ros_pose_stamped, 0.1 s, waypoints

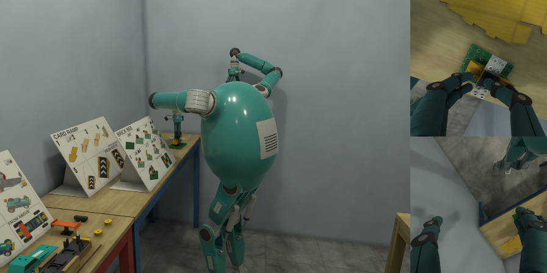R 293 -414 380, 0 1 -100, 0 100 1, 126, tips 0 -75 146, 12 74 147, -12 74 147. L 489 -67 80, 1 -1 -100, 76 -65 1, 18, tips 0 17 145, 12 -18 147, -12 -18 146. Base. Camera -854 1237 568, 62 -74 -26, -76 -65 2
right_pose: {position: {x: 0.2932, y: -0.4136, z: 0.3798}, orientation: {x: 0.000, y: -1.000, z: -0.005, w: 0.001}}
right_gripper: {position: 0.1261}
right_thumb: {thumb_x: 0.0000, thumb_y: -0.0749, thumb_z: 0.1456}
right_index: {index_x: 0.0115, index_y: 0.0736, index_z: 0.1467}
right_middle: {middle_x: -0.0115, middle_y: 0.0736, middle_z: 0.1467}
left_pose: {position: {x: 0.4890, y: -0.0669, z: 0.0798}, orientation: {x: 0.909, y: 0.416, z: 0.005, w: 0.006}}
left_gripper: {position: 0.0182}
left_thumb: {thumb_x: 0.0000, thumb_y: 0.0173, thumb_z: 0.1448}
left_index: {index_x: 0.0115, index_y: -0.0181, index_z: 0.1465}
left_middle: {middle_x: -0.0115, middle_y: -0.0178, middle_z: 0.1463}
base: {forward: 0.0000, left: 0.0000, turn_left: 0.000}

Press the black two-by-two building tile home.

right_pose: {position: {x: 0.2942, y: -0.4142, z: 0.3799}, orientation: {x: 0.000, y: -1.000, z: 0.001, w: 0.000}}
left_pose: {position: {x: 0.4877, y: -0.0660, z: 0.0864}, orientation: {x: 0.910, y: 0.415, z: 0.003, w: -0.001}}
left_gripper: {position: 0.0274}
left_thumb: {thumb_x: 0.0000, thumb_y: 0.0272, thumb_z: 0.1483}
left_middle: {middle_x: -0.0115, middle_y: -0.0179, middle_z: 0.1463}
base: {forward: 0.0000, left: -0.0001, turn_left: 0.000}
